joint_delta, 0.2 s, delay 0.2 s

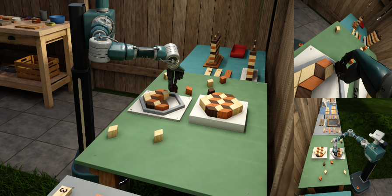R joints 63 86 -69 102 119 -64 -63, 440 -335 88, 0 1 -100, 36 93 1, 30, tips 15 25 124, 24 69 126, 7 70 125, -10 43 56, -22 42 51. Torso joints 681. Base. Camera 298 -1747 650, 1 91 -41, 100 0 1

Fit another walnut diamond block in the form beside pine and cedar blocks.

R490490493491491504499486t501511497i500494499m500496499r500500500l501499501
